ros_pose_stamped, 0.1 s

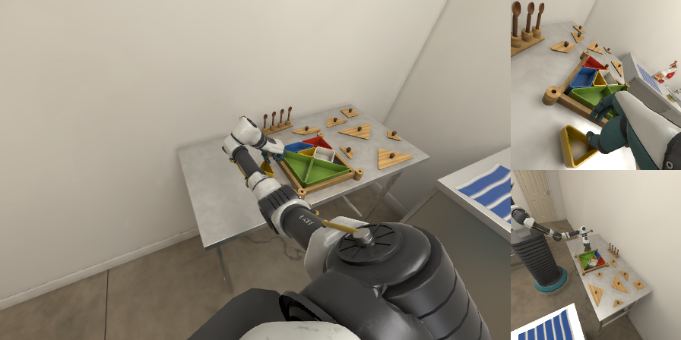R 488 -517 934, -3 -8 -100, -37 -92 8, 24, tips 15 27 124, 24 66 125, 6 67 125, -10 39 64, -21 39 58. Base. Head -40 46. Camera 56 -56 1530, 53 -44 -72, -64 -77 0
pose: {position: {x: 0.4883, y: -0.5174, z: 0.9335}, orientation: {x: 0.981, y: -0.190, z: -0.006, w: 0.040}}
gripper: {position: 0.0243}
thumb: {thumb_x: 0.0147, thumb_y: 0.0271, thumb_z: 0.1239}
index: {index_x: 0.0235, index_y: 0.0663, index_z: 0.1253}
middle: {middle_x: 0.0059, middle_y: 0.0665, middle_z: 0.1254}
ring: {ring_x: -0.0098, ring_y: 0.0394, ring_z: 0.0638}
little: {little_x: -0.0211, little_y: 0.0391, little_z: 0.0581}
base: {forward: 0.0000, left: 0.0000, turn_left: 0.000}
head: {pan: -0.698, tilt: 0.803}

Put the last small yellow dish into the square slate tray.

pose: {position: {x: 0.4975, y: -0.5068, z: 0.9293}, orientation: {x: 0.981, y: -0.194, z: -0.001, w: 0.003}}
gripper: {position: 0.0245}
thumb: {thumb_x: 0.0148, thumb_y: 0.0270, thumb_z: 0.1239}
index: {index_x: 0.0235, index_y: 0.0662, index_z: 0.1253}
middle: {middle_x: 0.0058, middle_y: 0.0666, middle_z: 0.1254}
ring: {ring_x: -0.0100, ring_y: 0.0393, ring_z: 0.0646}
little: {little_x: -0.0215, little_y: 0.0393, little_z: 0.0595}
base: {forward: 0.0000, left: 0.0001, turn_left: 0.000}
